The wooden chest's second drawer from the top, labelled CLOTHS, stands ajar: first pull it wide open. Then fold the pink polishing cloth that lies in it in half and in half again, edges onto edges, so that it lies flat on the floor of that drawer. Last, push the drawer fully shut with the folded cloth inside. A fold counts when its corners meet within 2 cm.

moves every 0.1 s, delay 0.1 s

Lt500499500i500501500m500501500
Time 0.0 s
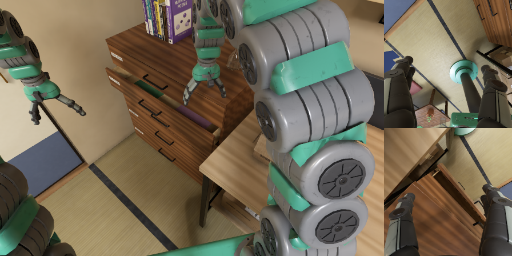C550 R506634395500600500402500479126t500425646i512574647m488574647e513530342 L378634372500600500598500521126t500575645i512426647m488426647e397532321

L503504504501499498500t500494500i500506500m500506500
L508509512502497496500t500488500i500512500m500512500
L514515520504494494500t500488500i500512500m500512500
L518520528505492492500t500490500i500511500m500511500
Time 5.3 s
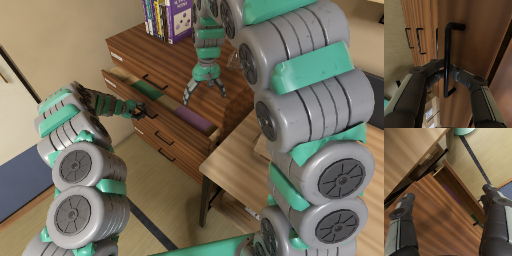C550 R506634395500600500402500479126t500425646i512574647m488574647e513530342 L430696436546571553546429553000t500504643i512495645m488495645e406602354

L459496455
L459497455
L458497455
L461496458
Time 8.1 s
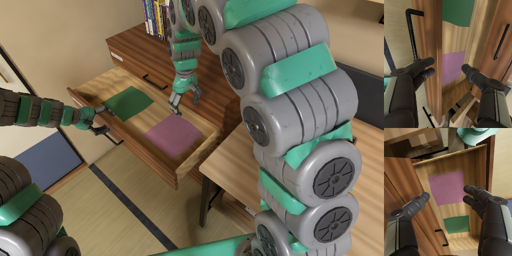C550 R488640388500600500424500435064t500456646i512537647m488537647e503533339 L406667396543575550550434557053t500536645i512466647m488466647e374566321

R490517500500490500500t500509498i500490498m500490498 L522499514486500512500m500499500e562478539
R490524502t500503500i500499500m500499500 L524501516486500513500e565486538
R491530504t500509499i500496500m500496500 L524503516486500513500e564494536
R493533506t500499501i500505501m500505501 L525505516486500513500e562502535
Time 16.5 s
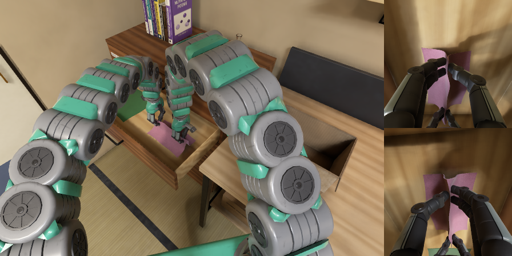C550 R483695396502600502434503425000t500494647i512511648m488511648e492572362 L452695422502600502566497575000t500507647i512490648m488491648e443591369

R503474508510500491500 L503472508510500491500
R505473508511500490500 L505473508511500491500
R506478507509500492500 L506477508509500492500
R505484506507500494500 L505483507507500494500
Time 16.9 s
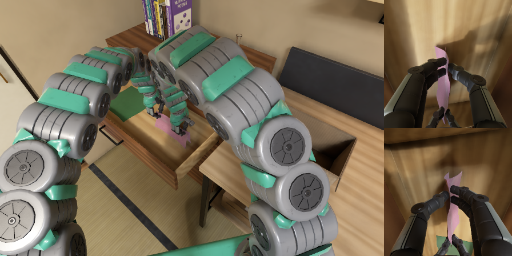C550 R484684399513598516436521426000t500494647i512511648m488511648e484566352 L454684426514598516564479574000t500507647i512490648m488491648e441580364

R503491504504501496500 L503491503504500496500
hold
R500506499 L499506500
R499516498 L499516499
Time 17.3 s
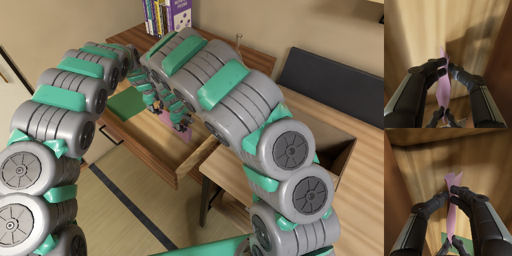C550 R486681401518596521436527428000t500494647i512511648m488511648e481565347 L455681427518596520563473572000t500507647i512490648m488491648e440576362

R496521495 L496521495
R492521491 L492522491500500501500
R489520488499499501500 L489520487
R488519486498499502500 L488519486499500502500
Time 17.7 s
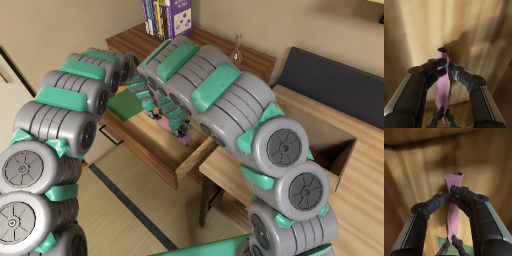C550 R483689398518596520436527428000t500494647i512511648m488511648e478570348 L453689425518596520564473572000t500507647i512490648m488491648e439580363

R488518485497500502500 L488517486497500503500
R488517485496500503500 L488517486496500503500
R488516486496500504500 L487517485495500504500
R488515486496500504500 L487517485495500504500
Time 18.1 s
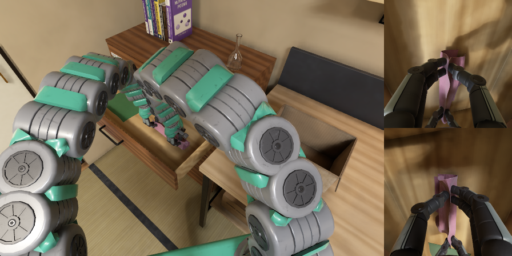C550 R478697392514598516436521426000t500494647i512511648m488511648e475574348 L448696419514598516564478573000t500507647i512490648m488491648e438583363

R488514486496500504500 L488515485495500504500
R488513487495500504500 L489513486495500504500
R488512488495500504500 L489512487496500504500
R489511489496500504500 L489511488496500504500
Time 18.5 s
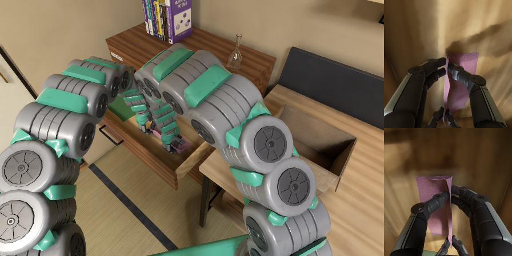C550 R473702386509599510435513425000t500494647i512511648m488511648e475577350 L443702413509599509565487575000t500507647i512490648m488491648e437586363

R493508492498500503500 L492507492
L497503497
R499500500499500501500
hold
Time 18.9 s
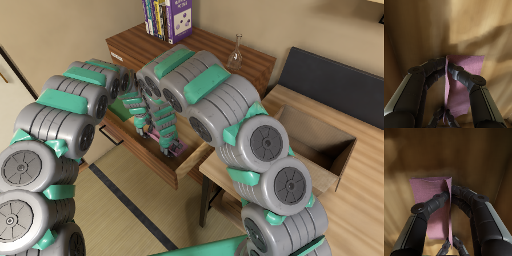C550 R471705383506600507435509425000t500494647i512511648m488511648e475579352 L440705410506600507566491575000t500507647i512490648m488491648e437588363

R500500500
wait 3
Rt500528482i500478489m500476488 Lt500473482i500522488m500522488
Rt500507493i500495495m500493495 Lt500492493i500505495m500505495
Rt500481499i500515499m500515499 Lt500519499i500483499m500483499
Rt500473499i500523499m500521499 Lt500526500i500477500m500478500
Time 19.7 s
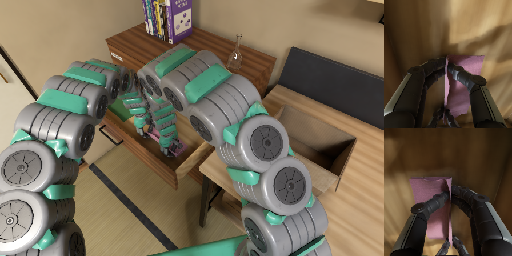C550 R471705383506600506435508425000t500494647i512512647m488511648e476579352 L440705410506600507566491575000t500507646i512490647m488490647e437588363

Rt500470501i500527501m500527500 Lt500531500i500473500m500472500
Ri500516500m500517500 Lt500519500i500484500m500483500
Ri500506500 Lt500508500
Rm500502500 Li500498500m500498500
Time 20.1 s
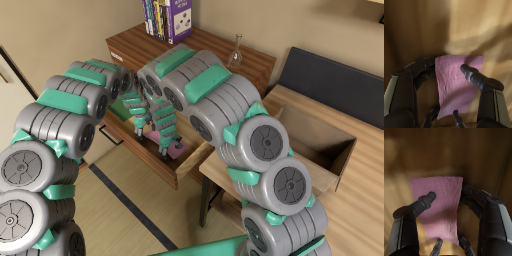C550 R471705383506600506435508425052t500466646i512535647m488534647e476579352 L440705410506600507566491575053t500536645i512466646m488466647e437588363

hold
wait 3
R499497499 L499498499
R497492497 L497492496
R497488496 L497488496499500500500
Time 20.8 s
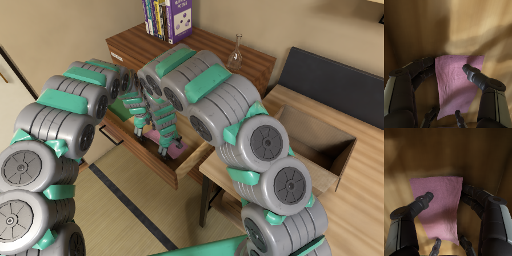C550 R470705383505600506435508425056t500462646i512536647m488536647e476578352 L440705410506600507566491575056t500537646i512464646m488464647e437588363

R499486499498500502500 L500486499497500502500
R502487502496500503500 L502487503496500503500
R505488506495500504500 L505488506495500504500
R505491506496500503500 L505491506496500504500
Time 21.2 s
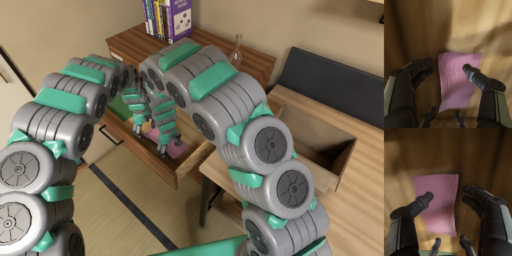C550 R470699383503600504434505425056t500462646i512536647m488536647e478574352 L439699409503600504566495575056t500537646i512464646m488464647e438584362

hold
R501499501499500501500
hold
hold
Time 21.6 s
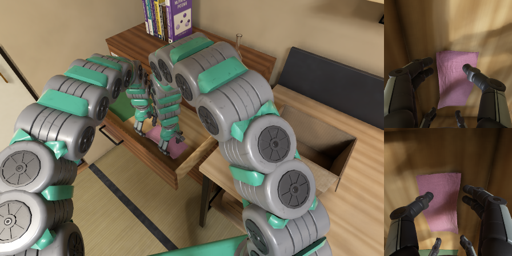C550 R471697384500600500434500424056t500462646i512536647m488536647e483572356 L441697411500600500566500575056t500537646i512464646m488464647e439585363

R507499508503500497500 L510499507503499497500
R514499516506499495500 L518499512505498495500
R514506515505499496500 L517506509505499496500
R508514508503499497500 L509514504503499498500e501512499
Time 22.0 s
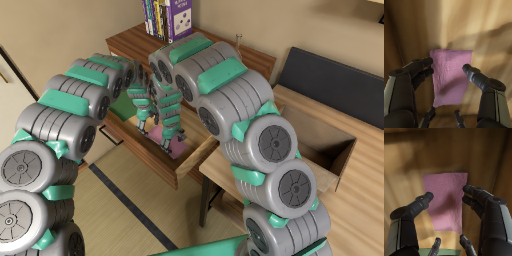C550 R474697388503600504435505424056t500462646i512536647m488536647e483572355 L444697413503600504565495576056t500537646i512464646m488464647e440585364

R501517500 L502517499
R497516495 L496515496501500499500
R495512492 L494510493
R493508491 L493507492
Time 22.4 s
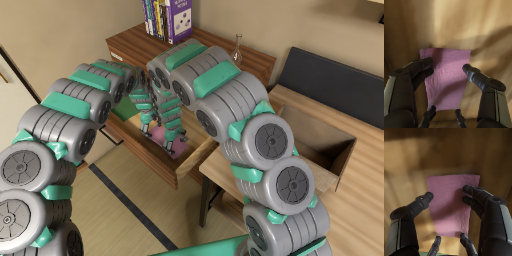C550 R475703389506600506436509424056t500462646i512536647m488536647e481577356 L446703414505600507564492576056t500537646i512464646m488464647e440589364

R495504495 L495504494
R498500499 L498500498
R500493500 L500493500
R499487500 L500486500
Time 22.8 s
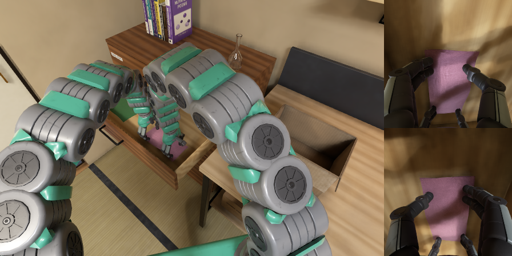C550 R474705386506600506436509424056t500462646i512536647m488536647e479579355 L444705411506600507564491576056t500537646i512464646m488464647e439589363

R498482499 L499482499
R497481497 L498482497
R497482496 L498483496
R497485497 L498485497
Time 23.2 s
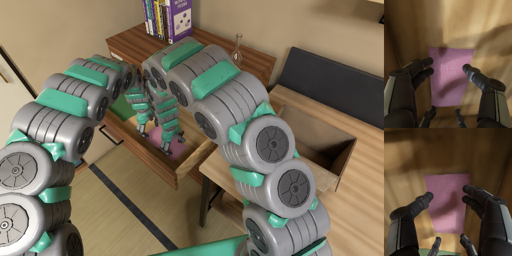C550 R473698386506600507436509424056t500462646i512536647m488536647e479573352 L444698411506600507564491576056t500537646i512464646m488464647e440584361

R498490499 L498491498
L499497499
R500500500
hold
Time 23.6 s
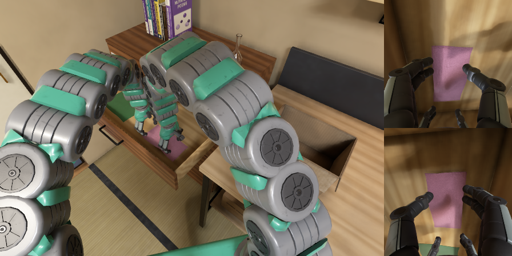C550 R472694385506600507436509424056t500462646i512536647m488536647e479570350 L443694410506600507564491576056t500537646i512464646m488464647e440580360

R500500500500501500500 L498500500
R498498503500505501500 L491497505499500501500
R497497506499510502500 L482495510
R495495508499514502500e500501504 L473492517498500501500
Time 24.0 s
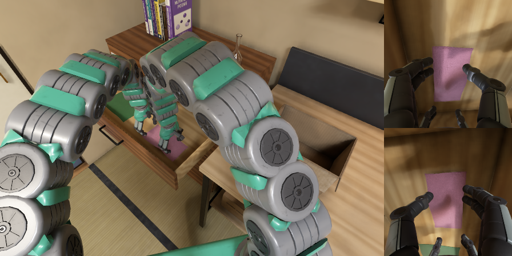C550 R472694385505600506434508426056t500462646i512536647m488536647e479570351 L441694410505600506564492576056t500537646i512464646m488464647e439580360

R494494510498517502500e499501504 L465490522498501501500
R494494510498519502500 L461490522498501502500
R493494511498520503500 L461490523498501502500
R491494512499520503500 L462489523498500502500
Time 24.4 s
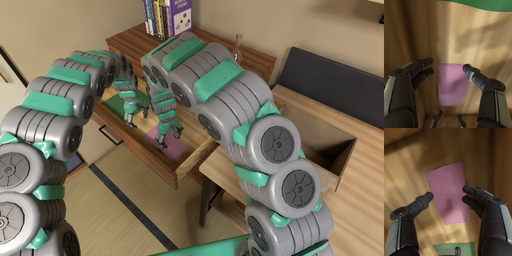C550 R470691389504600503418505443056t500462646i512536647m488536647e479570353 L428690418503600503565496576056t500537646i512464646m488464647e427583365

R491495511498520503500 L464490520498500502500
R490496511498519502500 L471493516
R489496512499519501500 L479494513499500501500
R488497511500519501500 L490498505
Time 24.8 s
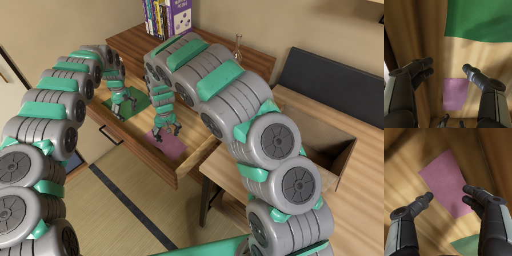C550 R466689394501600500405501469056t500462646i512536647m488536647e481571356 L413685427501600501565499576056t500537646i512464646m488464647e415589369

R488498510500520501500 L497499502
R486497512500520500500
R486497512500520500500
R486497511500519500500
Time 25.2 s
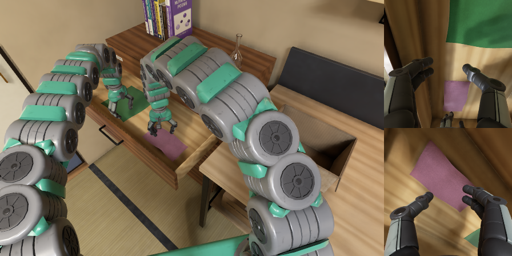C550 R460688399500600500400500497056t500462646i512536647m488536647e479573359 L411685428500600500565500576056t500537646i512464646m488464647e413591370

R485497512501519501500
R485498513501520501500
R486498512500520500500
R485498512500519500500
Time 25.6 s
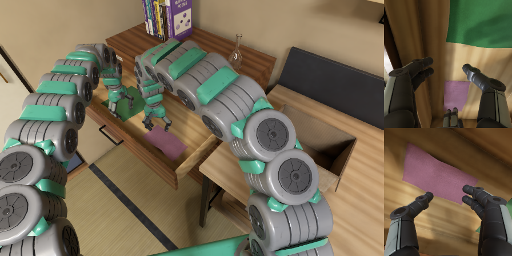C550 R454687404500600500403500526056t500462646i512536647m488536647e478576361 L411685428500600500565500576056t500537646i512464646m488464647e413591370

R485498512500520500500
R484497513500520501500
R486498511500519501500
R488498509501515500500
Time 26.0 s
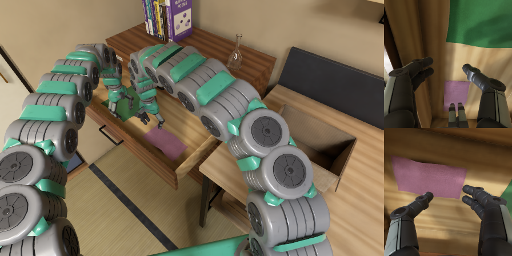C550 R448685409500600500415501552056t500462646i512536647m488536647e477580366 L411685428500600500565500576056t500537646i512464646m488464647e413591370

R491498507501511500500
R496500503500506500500
hold
R500500500
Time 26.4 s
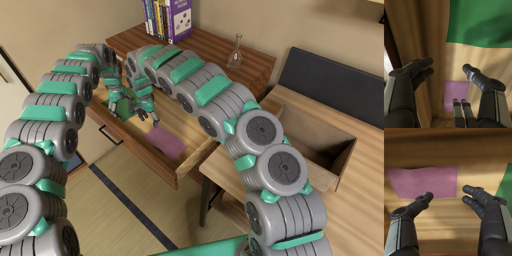C550 R444685412500600500425500566056t500462646i512536647m488536647e476582368 L411685428500600500565500576056t500537646i512464646m488464647e413591370

hold
R500502500t500502500i500498500m500498500
R500511501t500504499i500497499m500497499
R501521503t500502500i500498500m500498500
R502530504t500501500
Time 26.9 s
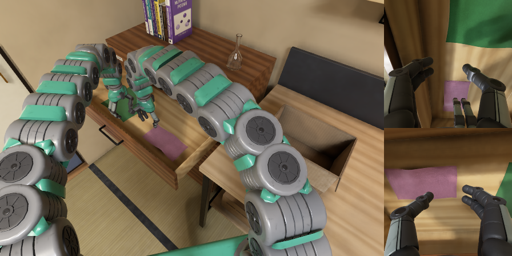C550 R444686412500600500425500566053t500464646i512535647m488535647e476583368 L411685428500600500565500576056t500537646i512464646m488464647e413591370

R501533504
R500527504
R500520503501501501500
R500516501
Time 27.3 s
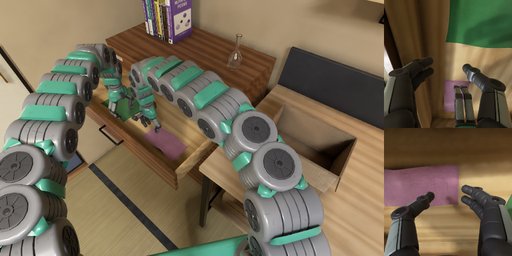C550 R445699414500600500425501566052t500465646i512534647m488534647e476593372 L411685428500600500565500576056t500537646i512464646m488464647e413591370

R501514500500500500500
R500513499
R500511500
R500507500
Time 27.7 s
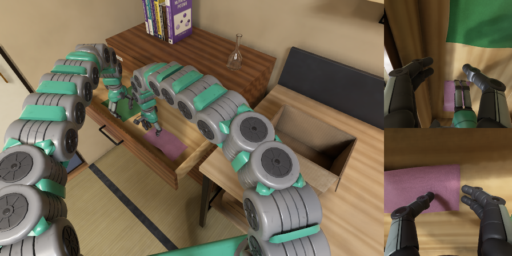C550 R445705414500600500425500566052t500465646i512534647m488534647e476598373 L411685428500600500565500576056t500537646i512464646m488464647e413591370

hold
hold
hold
R502503499t500505500i500495500m500495500
R503503498
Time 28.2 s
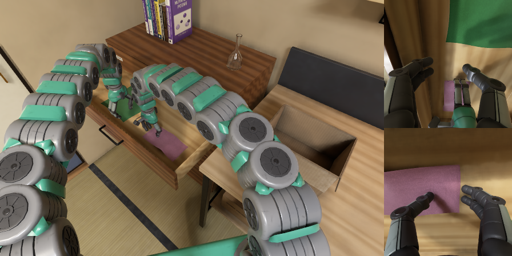C550 R445706414500600500425501566052t500464645i512534647m488534647e476599373 L411685428500600500565500576056t500537646i512464646m488464647e413591370

R504503497t500505500i500495500m500495500
R503503497t500505500i500495500m500495500
R503503498t500504500i500495500m500495500
R503503498t500504500i500495500m500495500
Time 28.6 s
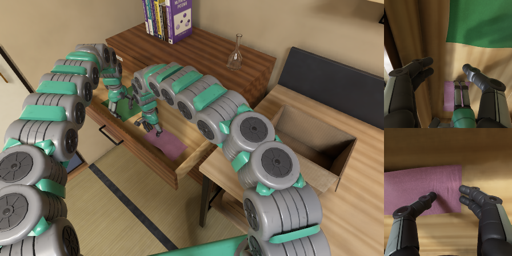C550 R446706413500600500425501566041t500470645i512528647m488529647e476598373 L411685428500600500565500576056t500537646i512464646m488464647e413591370

R503503498t500504501i500495500m500495500
R503503497t500504501i500495500m500495500
R503503497t500504501i500495500m500495500
R503504497t500504500i500495500m500495500
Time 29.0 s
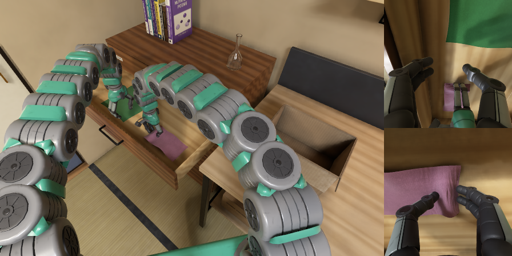C550 R447706412500600500425500566031t500475645i512523647m488524647e476597372 L411685428500600500565500576056t500537646i512464646m488464647e413591370

R503504497t500505500i500495500m500495500
R503504497i500495500m500495500
R503504497t500504501i500494500m500495500
R503503497t500504501i500494500m500495500
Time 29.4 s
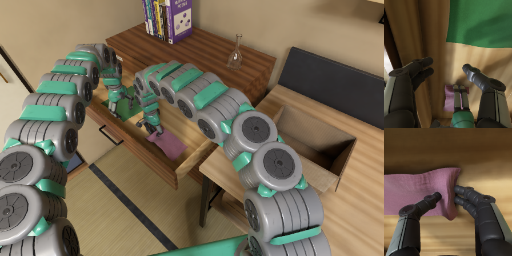C550 R448706411500600500425500566021t500480645i512518647m488518647e476596371 L411685428500600500565500576056t500537646i512464646m488464647e413591370

R503503497t500504501i500494500m500495500
R503504497t500504500i500493499m500495500
R503504497t500504500i500493499m500494500
R503504497t500499500i500493499m500494499
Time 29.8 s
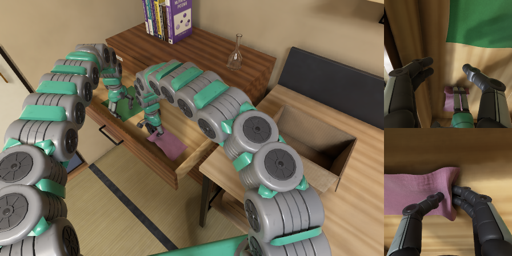C550 R449706410500600500425500566011t500486645i512513647m488514647e477595371 L411685428500600500565500576056t500537646i512464646m488464647e413591370

Ri500494500m500494500
Ri500494500m500494500
Rt500498501i500493499m500494499
R502502498i500493499m500493499
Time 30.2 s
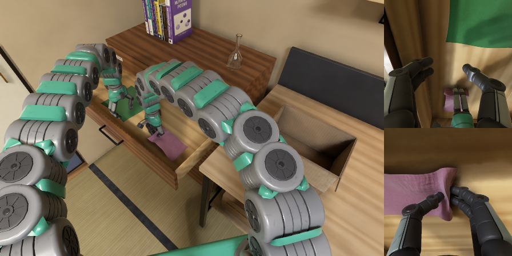C550 R449706410500600500425500566008t500484645i512510648m488509648e477595371 L411685428500600500565500576056t500537646i512464646m488464647e413591370

R504494496t500499501i500493499m500493499
R506485495500500500500i500493499m500493499
R508480492501500501500i500495499m500496499
R511480490502500502500t500513495i500490495m500490495
